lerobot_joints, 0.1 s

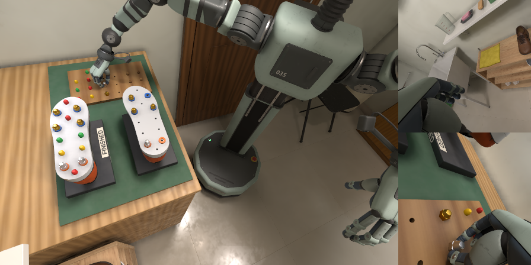R joints 142 73 -57 67 -41 -14 -47, 277 -699 39, 0 0 -100, 97 -26 0, 6, tips 13 25 104, 13 51 106, 5 37 62, -8 34 55. L joints 150 21 49 97 56 -18 -17, 546 135 380, 0 0 -100, -100 0 0, 81, tips 13 10 103, 18 -89 104, 3 -89 105, -11 -90 102. Torso joints 810. Base. Camera 750 -158 737, -53 -8 -84, -38 91 15
{"right_j1.pos": 142.4, "right_j2.pos": 72.6, "right_j3.pos": -57.4, "right_j4.pos": 67.0, "right_j5.pos": -40.9, "right_j6.pos": -13.7, "right_j7.pos": -46.6, "right_grip.pos": 8, "right_thumb_x.pos": 12.8, "right_thumb_y.pos": 25.3, "right_thumb_z.pos": 104.3, "right_index_x.pos": 13.2, "right_index_y.pos": 51.4, "right_index_z.pos": 105.7, "right_middle_x.pos": 5.4, "right_middle_y.pos": 36.8, "right_middle_z.pos": 62.0, "right_ring_x.pos": -8.3, "right_ring_y.pos": 33.7, "right_ring_z.pos": 55.4, "left_j1.pos": 149.9, "left_j2.pos": 21.2, "left_j3.pos": 48.8, "left_j4.pos": 96.6, "left_j5.pos": 55.5, "left_j6.pos": -17.6, "left_j7.pos": -17.0, "left_grip.pos": 100, "left_thumb_x.pos": 12.6, "left_thumb_y.pos": 10.3, "left_thumb_z.pos": 103.3, "left_index_x.pos": 17.8, "left_index_y.pos": -89.0, "left_index_z.pos": 104.3, "left_middle_x.pos": 3.3, "left_middle_y.pos": -89.5, "left_middle_z.pos": 105.3, "left_ring_x.pos": -10.6, "left_ring_y.pos": -90.1, "left_ring_z.pos": 102.1, "t1.pos": 810.1, "forward.pos": 0.0, "left.pos": 0.0, "turn_left.pos": 0.0}

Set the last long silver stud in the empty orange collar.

{"right_j1.pos": 142.4, "right_j2.pos": 72.6, "right_j3.pos": -57.4, "right_j4.pos": 67.0, "right_j5.pos": -40.9, "right_j6.pos": -13.7, "right_j7.pos": -46.6, "right_grip.pos": 0, "right_thumb_x.pos": 12.8, "right_thumb_y.pos": 32.3, "right_thumb_z.pos": 102.3, "right_index_x.pos": 14.2, "right_index_y.pos": 43.4, "right_index_z.pos": 102.8, "right_middle_x.pos": 5.4, "right_middle_y.pos": 36.7, "right_middle_z.pos": 59.0, "right_ring_x.pos": -8.3, "right_ring_y.pos": 33.7, "right_ring_z.pos": 52.3, "left_j1.pos": 149.9, "left_j2.pos": 21.2, "left_j3.pos": 48.8, "left_j4.pos": 96.6, "left_j5.pos": 55.5, "left_j6.pos": -17.6, "left_j7.pos": -17.0, "left_grip.pos": 100, "left_thumb_x.pos": 12.6, "left_thumb_y.pos": 10.3, "left_thumb_z.pos": 103.3, "left_index_x.pos": 17.8, "left_index_y.pos": -89.0, "left_index_z.pos": 104.3, "left_middle_x.pos": 3.3, "left_middle_y.pos": -89.5, "left_middle_z.pos": 105.3, "left_ring_x.pos": -10.6, "left_ring_y.pos": -90.1, "left_ring_z.pos": 102.1, "t1.pos": 810.0, "forward.pos": 0.0, "left.pos": 0.0, "turn_left.pos": 0.0}
